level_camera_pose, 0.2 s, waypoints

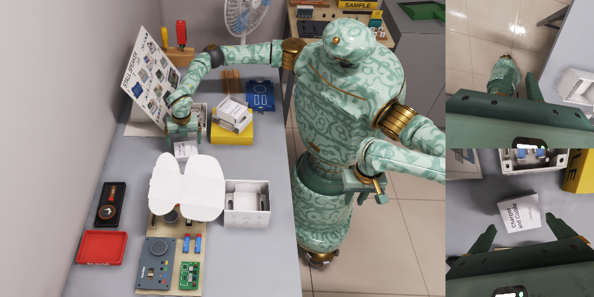R -142 1061 974, 0 100 -1, 99 0 15, 104. L 390 916 612, 0 100 1, -100 0 4, 26. Base. Camera 1126, 0 75 66, 100 -1 0
R464765494500600499599500515104 L598729403500600501400500504026 B500500500

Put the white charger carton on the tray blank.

R465771494
